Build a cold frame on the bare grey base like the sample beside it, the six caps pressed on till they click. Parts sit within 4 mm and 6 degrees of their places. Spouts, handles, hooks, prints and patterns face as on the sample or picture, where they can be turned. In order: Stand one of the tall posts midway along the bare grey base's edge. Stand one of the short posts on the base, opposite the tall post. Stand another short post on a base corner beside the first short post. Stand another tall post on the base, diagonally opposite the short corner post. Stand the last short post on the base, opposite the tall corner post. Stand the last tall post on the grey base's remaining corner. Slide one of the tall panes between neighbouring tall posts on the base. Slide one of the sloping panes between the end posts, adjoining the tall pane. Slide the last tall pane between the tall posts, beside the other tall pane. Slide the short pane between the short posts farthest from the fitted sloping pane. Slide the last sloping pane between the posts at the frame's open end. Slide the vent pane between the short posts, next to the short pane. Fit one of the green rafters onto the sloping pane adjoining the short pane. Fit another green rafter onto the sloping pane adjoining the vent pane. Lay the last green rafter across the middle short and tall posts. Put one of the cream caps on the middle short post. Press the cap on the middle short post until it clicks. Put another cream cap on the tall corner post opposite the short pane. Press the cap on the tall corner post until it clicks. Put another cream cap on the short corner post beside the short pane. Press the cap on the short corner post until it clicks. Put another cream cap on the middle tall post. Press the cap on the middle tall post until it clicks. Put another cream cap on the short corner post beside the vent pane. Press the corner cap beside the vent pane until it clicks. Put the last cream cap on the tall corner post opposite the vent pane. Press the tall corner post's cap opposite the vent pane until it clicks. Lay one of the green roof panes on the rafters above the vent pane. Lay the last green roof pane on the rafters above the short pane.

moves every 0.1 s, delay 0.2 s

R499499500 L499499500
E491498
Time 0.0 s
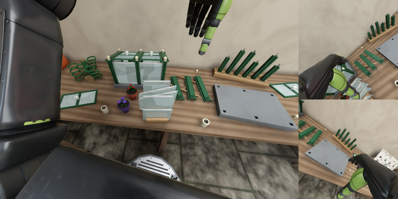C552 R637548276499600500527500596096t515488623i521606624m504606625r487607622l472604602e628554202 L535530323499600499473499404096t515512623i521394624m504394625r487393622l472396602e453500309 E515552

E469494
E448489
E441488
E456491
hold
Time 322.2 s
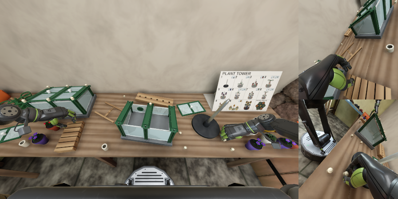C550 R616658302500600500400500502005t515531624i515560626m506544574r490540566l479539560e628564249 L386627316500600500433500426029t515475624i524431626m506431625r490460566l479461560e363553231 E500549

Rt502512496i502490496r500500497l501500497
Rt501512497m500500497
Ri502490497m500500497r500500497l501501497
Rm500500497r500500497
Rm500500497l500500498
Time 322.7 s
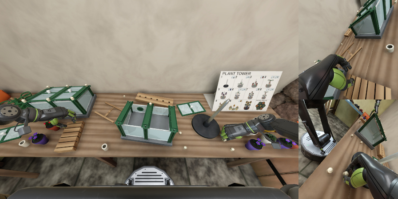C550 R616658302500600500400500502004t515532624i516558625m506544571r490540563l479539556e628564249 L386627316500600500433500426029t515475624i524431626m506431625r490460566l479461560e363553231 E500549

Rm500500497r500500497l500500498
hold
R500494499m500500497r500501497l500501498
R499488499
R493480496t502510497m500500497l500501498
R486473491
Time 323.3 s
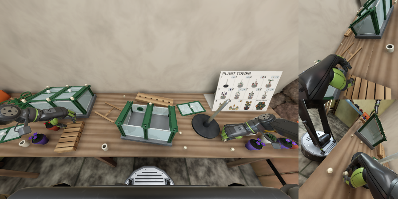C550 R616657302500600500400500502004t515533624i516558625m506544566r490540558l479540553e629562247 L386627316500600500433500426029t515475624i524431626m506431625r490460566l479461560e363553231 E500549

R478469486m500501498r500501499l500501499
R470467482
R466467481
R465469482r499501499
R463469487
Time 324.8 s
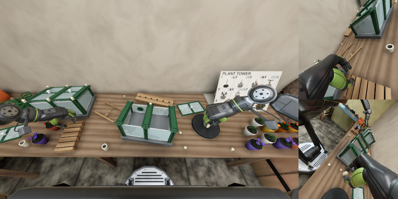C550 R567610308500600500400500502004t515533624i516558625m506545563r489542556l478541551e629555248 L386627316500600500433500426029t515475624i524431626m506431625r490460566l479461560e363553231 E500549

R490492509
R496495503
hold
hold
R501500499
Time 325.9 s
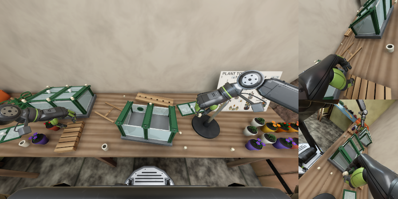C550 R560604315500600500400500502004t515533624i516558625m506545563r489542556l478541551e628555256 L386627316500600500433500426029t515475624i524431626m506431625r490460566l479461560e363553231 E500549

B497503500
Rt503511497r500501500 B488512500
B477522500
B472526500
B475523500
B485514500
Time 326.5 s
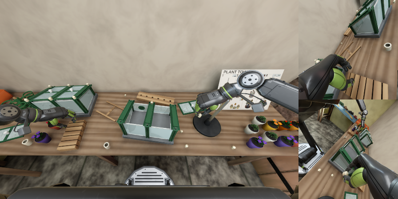C550 R560605313500600500400500502004t516533624i516559625m506545563r490543556l478541551e624555252 L385627315499600499433499426029t515475624i524431626m506431625r490460566l479461560e360552226 E500549

hold
R508505508
hold
hold
Rt500511497
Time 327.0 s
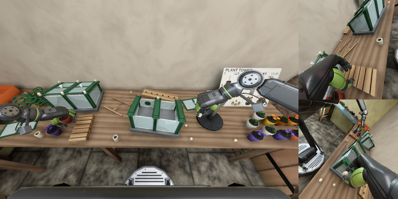C550 R561605315500600500400500502004t517533624i516559625m506545563r490543556l478541551e628555256 L387627317500600499433499426029t515475624i524431626m506431625r490460566l479461560e363553231 E500549

hold
hold
hold
hold
hold
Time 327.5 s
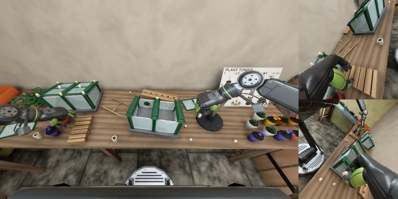C549 R561604315500600500400500502004t516533624i516559626m506545563r490543556l478541551e628555256 L386627316500600500433500426029t515475624i524431626m506431625r490460566l479461560e363553231 E500549

hold
hold
hold
hold
hold
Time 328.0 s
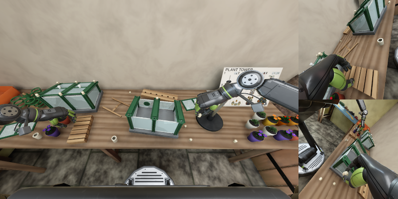C550 R560605315500600500400500501004t516533624i516559626m506545563r490543556l478541551e628555256 L386627316500600500433500426029t515475624i524431626m506431625r490460566l479461560e363553231 E500549

R500499499
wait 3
R496497498500501500500
R489496497500502500500
R478494495501503500500
R469492494501505501500
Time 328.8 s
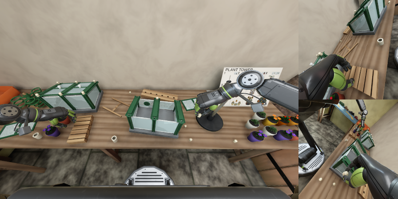C550 R559604314500600500400500503004t516533624i516559626m506545563r490543556l478541551e627555257 L386627316500600500433500426029t515475624i524431626m506431625r490460566l479461560e363553231 E500549

R464494493501506501500
R466498493501506501500
R477502495501504501500
R488505497501503501500
R496504498
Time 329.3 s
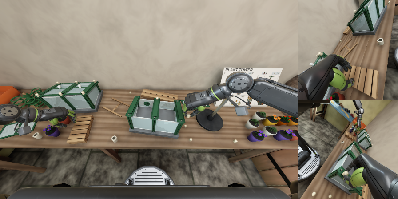C550 R542602312499600502401499512004t516533624i516559626m506545563r490543556l478541551e625556263 L386627316500600500433500426029t515475624i524431626m506431625r490460566l479461560e363553231 E500549

hold
hold
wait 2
R502500500
hold
hold
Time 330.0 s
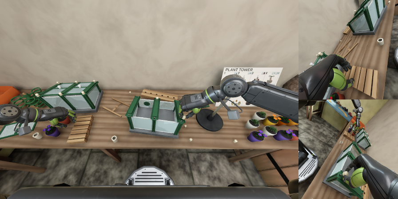C550 R540603311499600502401498514004t516533624i516559626m506545563r490543556l478541551e625556263 L386627316500600500433500426029t515475624i524431626m506431625r490460566l479461560e363553231 E500549

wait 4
R500503498
R499506498
R498508498
R498509498
R500509498
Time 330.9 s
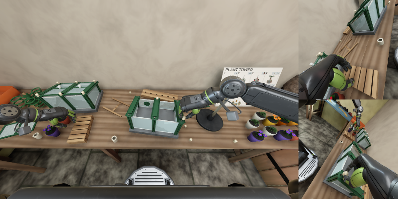C550 R540606311499600502401498514004t516533624i516559626m506545563r490543556l478541551e625557264 L386627316500600500433500426029t515475624i524431626m506431625r490460566l479461560e363553231 E500549

R501508498
R501506499
R501505499
hold
hold
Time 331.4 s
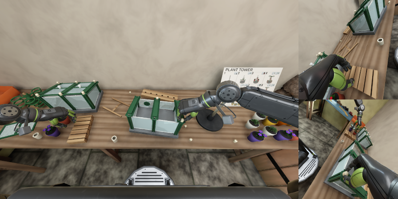C550 R539610311499600502401498513004t516533624i516559626m506545563r490543556l478541551e624559264 L386627316500600500433500426029t515475624i524431626m506431625r490460566l479461560e363553231 E500549

hold
Rt501505498i500495498
Rt501500500i500499500
Rt500498500i500502500
Rt500496500i500504500
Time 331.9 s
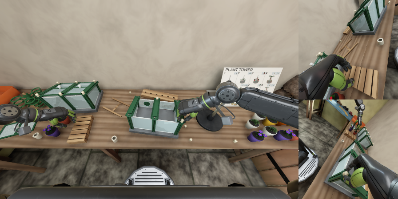C550 R539611311499600502401498513005t516532624i516559625m506545563r490543556l478541551e624559263 L386627316500600500433500426029t515475624i524431626m506431625r490460566l479461560e363553231 E500549

Rt500496500i500504500
Rt500497500i500505500m500500501
Ri499503500m500501503r500500503l500499504
Rm500499506r500499504l500499503
Rt499500500m500497506r501496505l501498506
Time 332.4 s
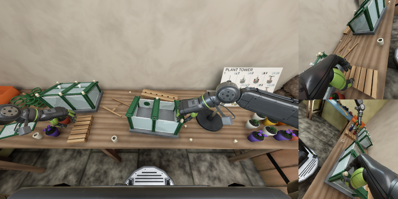C550 R539611311499600502401498514012t516528624i516565626m506545563r490543556l478541551e624559263 L386627316500600500433500426029t515475624i524431626m506431625r490460566l479461560e363553231 E500549

Rm500498506r500498505
R500498499m500501503r500500504l500500503
R500495499m500501503r500501503l500500502
R501492499r500500502
R501491499r500500502
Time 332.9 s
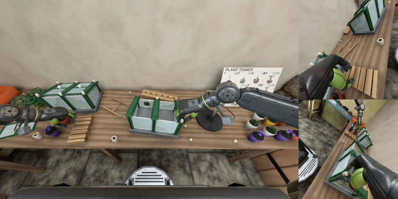C550 R539610311499600502401498514012t515528624i515566626m507544571r490541564l478540558e624558264 L386627316500600500433500426029t515475624i524431626m506431625r490460566l479461560e363553231 E500549

R501493499m500500502l501500501
Rr500500501
hold
hold
hold
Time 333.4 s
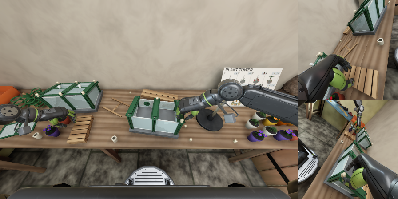C550 R539607311499600502401498514012t515528624i515566626m507544574r490541566l479539560e625558263 L386627316500600500433500426029t515475624i524431626m506431625r490460566l479461560e363553231 E500549

hold
hold
Rt500505500i500494500
hold
Ri500494500
Rt500504500i501494500
Rt500504500
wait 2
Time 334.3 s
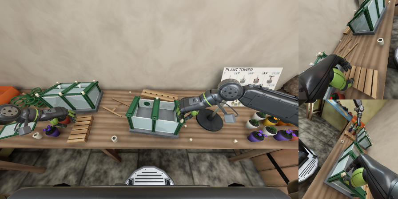C550 R539607311499600502401498514002t515534624i516558626m507544574r490541566l479539560e625558263 L386627316500600500433500426029t515475624i524431626m506431625r490460566l479461560e363553231 E500549

Rt501504499i501495498m500500499r500500499
Rt500502500i500500499m499500500r500499500
Rt500503499i500496499
R500499500499500499500t501506498i501494498m500500497r500500498l500500498e499497503
R500500500498500499500t501511495i502488495r500500497e498496505
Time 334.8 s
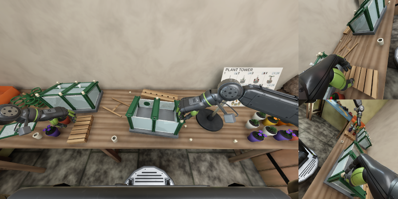C550 R539607311499600502401498514000t515538624i516554625m506544574r490540566l479539560e625558263 L386627316500600500433500426029t515475624i524431626m506431625r490460566l479461560e363553231 E500549

R500502501498500499500t499499501i499504501m500500501r500500501l500500501
R501503500r500500502l500500501
R501503499t500497501i500503501
R502506498t501504499i501494498m500500499r500501499l500500499
R502507499t501505498m500500497r500500497l500500497
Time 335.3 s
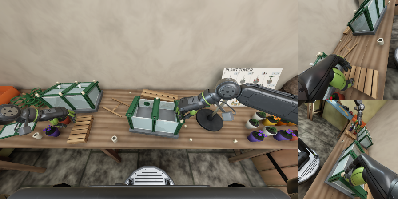C550 R539609311500600500401500514000t515538624i516555625m506544574r490540566l479539559e624557265 L386627316500600500433500426029t515475624i524431626m506431625r490460566l479461560e363553231 E500549

R503509499
R503512498i501494498m500500497r500500497
R504515498m500500497r500500497l501501498
R504515498m500500497
Rr500501498
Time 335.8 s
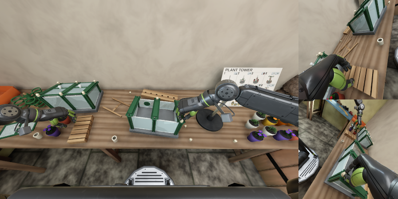C549 R539610312499600501401499514000t514537624i516554625m506544570r490540562l478540556e624558265 L386627317500600500433500426029t515475624i524431626m506431625r490460566l479461560e363553231 E500549

R504515498
Rr500501500
hold
hold
R504516498m500500501
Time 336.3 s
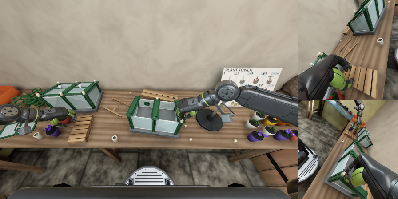C549 R539610312499600502401499514000t514537624i516554625m506544569r490541561l479540555e625558266 L386627317500600500433500426029t515475624i524431626m506431625r490460566l479461560e363553232 E500549

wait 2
R503513498r500500501l500499501
R502510499
R501506499
R501502499
R500498499
R500494499
hold
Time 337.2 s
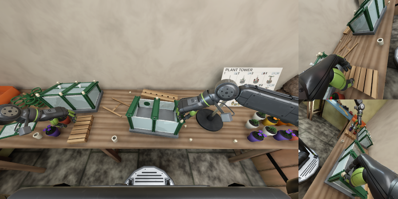C550 R539609311500600500401500514000t515537624i516554625m506544569r491541562l479539556e624558266 L386627316500600500433500426029t515475624i524431626m506431625r490460566l479461560e363553231 E500549

Rm500500499r499500499l500501499
Rt501505499i501496499m500500498
Rt501506498i501495498m500500497r500501498l500501498
R501499499t501507498i501494498r500501498
Rt500498501i499505501m500499507r500499506l501499505
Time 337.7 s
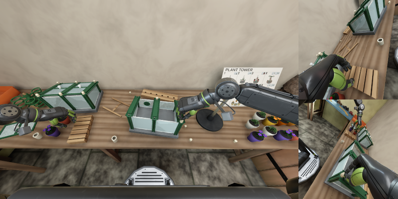C550 R539608311500600500401500514000t515540623i517551624m506544568r490541561l478540555e624557266 L386627316500600500433500426029t515475624i524431626m506431625r490460566l479461560e363553231 E500549

hold
Ri499504501
hold
hold
R501494500t500488500i499512500
R504490501500501500500
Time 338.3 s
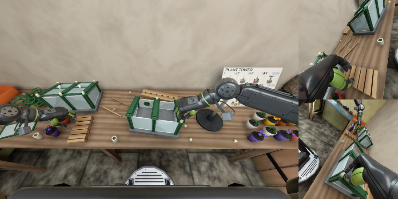C550 R539608311500600500401500514000t515538624i516556625m506543574r490540566l479539560e624557266 L386627316500600500433500426029t515475624i524431626m506431625r490460566l479461560e363553231 E500549

R512491506500504500500
R520496512500508500500
R528505518500510500500t500498500
R534514521500512500500
R532524521500511500500
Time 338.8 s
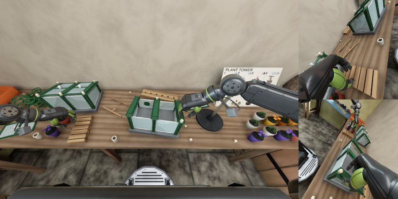C550 R545605315500600500402500522014t515527624i515568625m506543575r490540566l479539560e626556262 L386627316500600500433500426029t515475624i524431626m506431625r490460566l479461560e363553231 E500549

R527533517501509500500
R519539512501507500500
R513543507500505500500e499508501
R507545504e497508506
R503545502501501500500e496513506
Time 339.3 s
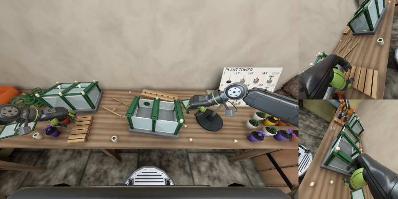C550 R559622325500600500408500538014t515526624i515568625m506543575r490540566l479539560e626560259 L386627316500600500433500426029t515475624i524431626m506431625r490460566l479461560e363553231 E500549

R501542500e495516506
R501536499e495513506
R501525499
R500515499
hold
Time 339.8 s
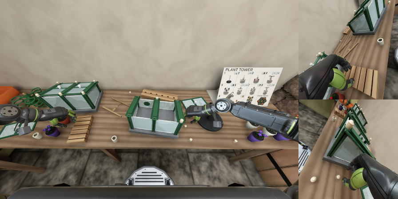C550 R560645326500600500408500540014t515526624i515568625m506543575r490540566l479539560e624567262 L386627316500600500433500426029t515475624i524431626m506431625r490460566l479461560e363553231 E500549

R501501499
R501499499
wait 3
R500499499
hold
R500498499
hold
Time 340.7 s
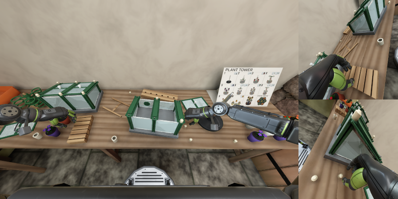C550 R560648325500600500408500540014t515526624i515568625m506543575r490540566l479539560e623568262 L386627316500600499433500426029t515475624i524431626m506431625r490460566l479461560e363553231 E500549

hold
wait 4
R500504499
R501509499
R501513499500501500500
R500515499
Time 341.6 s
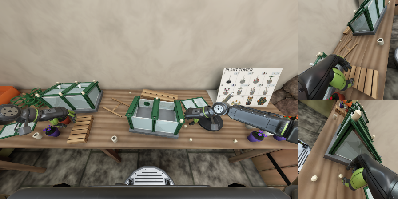C550 R560649325500600500408500540014t515526624i515568625m506543575r490540566l479539560e623569263 L386627316500600500433500426029t515475624i524431626m506431625r490460566l479461560e363553231 E500549

R500515499
R501513499
R501510499
R501507500
R500503500
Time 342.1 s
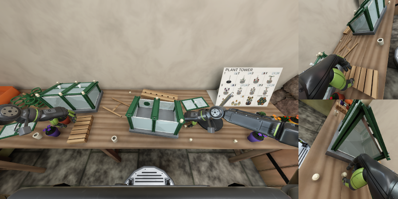C550 R560657325500600500409500540014t515526624i515568625m506543575r490540566l479539560e622572264 L386627316500600500433500426029t515475624i524431626m506431625r490460566l479461560e363553231 E500549

hold
hold
Rt500505500i500495500
hold
R501499499i500495500
Rt500504500i500495500
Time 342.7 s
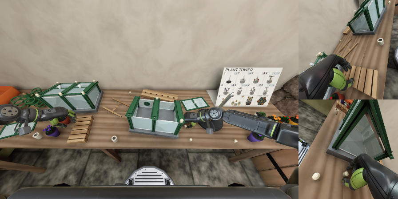C550 R560659326500600500409500540011t515528624i515566626m506543574r490540566l479539560e621573264 L386627316500600500433500426029t515475624i524431626m506431625r490460566l479461560e363553231 E500549

Rt500503500i500495500
Rt500504500i501494500
Rt500501500i500498500
Rt500505499i501494498m500500499r500500499l500500499
Rt501509497i502491496m500500497r500500497l500500497
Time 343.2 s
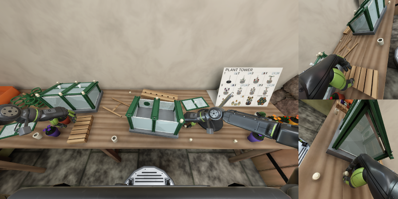C550 R560658325500600500409500540004t515532625i516560626m506543574r490540566l479539560e621573264 L386627316500600500433500426029t515475624i524431626m506431625r490460566l479461560e363553231 E500549

Rt501512496i502489496
Rm500500497r500500497
Rt501512497i501489497m500500497r500500497l501501498
Rm500500497l501501498
Rm500500497r500500497l501501498
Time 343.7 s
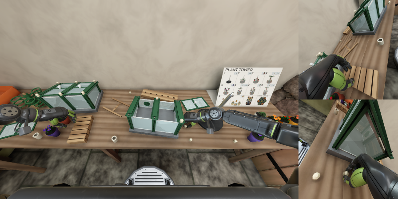C550 R560659325500600500409500540003t515533624i516559625m506543571r490540563l479539557e621573264 L386627316500600500433500426029t515475624i524431626m506431625r490460566l479461560e363553231 E500549

Ri502488496m500500497r500500497l500500498
R501498499
R501493499m500500497r500501497l500500498
R500486499500499500500
R500474499500498500500m500500497l500501498
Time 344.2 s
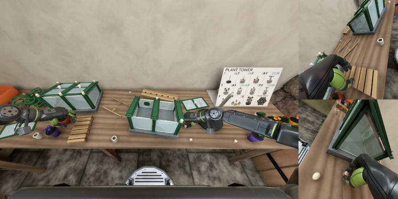C550 R560658325500600500409500540003t515533624i516559626m506544567r490540559l479540554e622572264 L386627316500600499433500426029t515475624i524431626m506431625r490460566l479461560e363553231 E500549

R500463500500497500500
R500453499500496500500m500501498r500501499e507479495
R499448499500495500500
R499446502500494500500
R496447507499494500500r499501499
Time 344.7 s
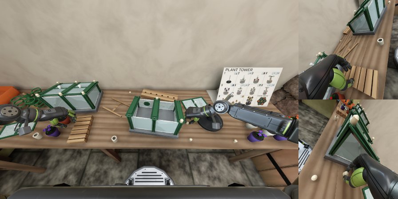C550 R560640325500600501407500536003t515533624i516559626m506544564r490541557l478541552e625564261 L386627316500600499433500426029t515475624i524431626m506431625r490460566l479461560e363553231 E500549

R491452517499493500500
R486460526500493501500
R481472536500493501500
R478485543500494500500e473499543
R477496543500495500500e468500544
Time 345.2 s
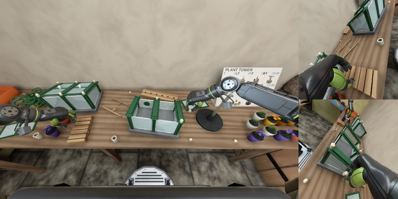C550 R555614335500600500403500524004t515533624i516559626m506545563r490542556l478541551e620560272 L386627316500600500433500426029t515475624i524431626m506431625r490460566l479461560e363553231 E500549

R480503538500495500500
R487508524501496500500
R494509511501498500500
R499506503
R501502500
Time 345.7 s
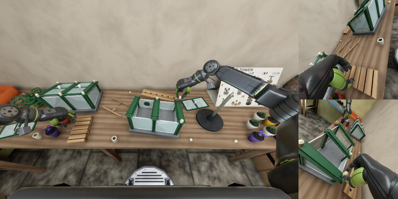C550 R546615354500600500401500515004t515533624i516559626m506545563r490542556l478541551e607562288 L386627316500600499433500426029t515475624i524431626m506431625r490460566l479461560e363553230 E500549

hold
hold
hold
hold
hold
R502502499500500501500
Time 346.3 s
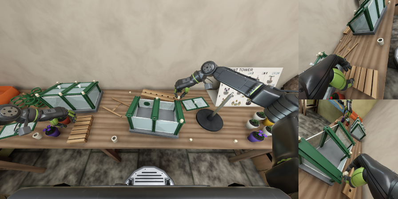C550 R545616355500600500401500515004t515533624i516559626m506545563r490542556l478541551e606562289 L386627316500600499433500426029t515475624i524431626m506431625r490460566l479461560e363553230 E500549

R503506499
R503509500501500501500
R503510500
R502509499
R501507499
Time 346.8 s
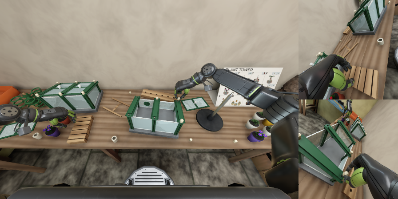C550 R546620355499600501401499514004t515533624i516559626m506545563r490542556l478541551e606565288 L386627316500600500433500426029t515475624i524431626m506431625r490460566l479461560e363553230 E500549

R501506499
R501505499
R501503499
hold
Rt502512496i502489496r500501500
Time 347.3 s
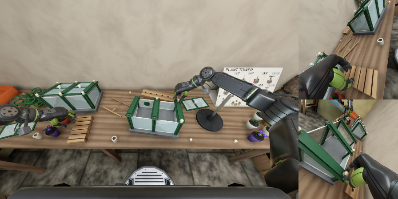C550 R546623355499600501401499514004t515533624i516559626m506545563r490542556l478541551e606566288 L386627316500600500433500426029t515475624i524431626m506431625r490460566l479461560e363553230 E500549

hold
Rt502509497i501492497
Rt500503499i500497499r500500499
Rt500499500i500501500r500499500
Rt500497500i500503500
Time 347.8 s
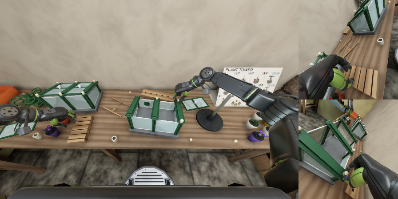C550 R546623355499600501401499514004t516533624i516559626m506545563r490543556l478541551e606566288 L386627316500600500433500426029t515475624i524431626m506431625r490460566l479461560e363553230 E500549

Rt500495500i500505500
Rt499494500i499506500m500500502r500499504l500499501
Rt499497500i499504500m500499507l501498505
Rm500499505r500499507l500499504
Rt500501500m500498505l500499503
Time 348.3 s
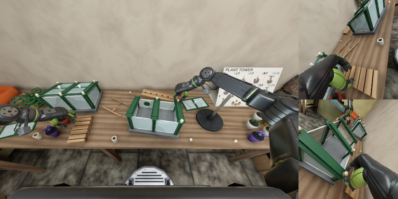C550 R546623355499600501401499514013t515527624i515566626m506544566r490541559l478540553e606566288 L386627316500600500433500426029t515475624i524431626m506431625r490460566l479461560e363553230 E500549

Rm500499504r500499505l500500502
R500498499r500500502
R500496499r500500502l501500502
R501493499m500501502
R501491499l500500502
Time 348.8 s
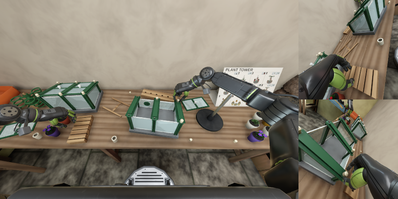C550 R546623355499600501401499514012t515528624i515567626m507542572r490540565l478539557e606566288 L386627316500600500433500426029t515475624i524431626m506431625r490460566l479461560e363553230 E500549

R501491499l500500502
Rm500501501
hold
hold
hold
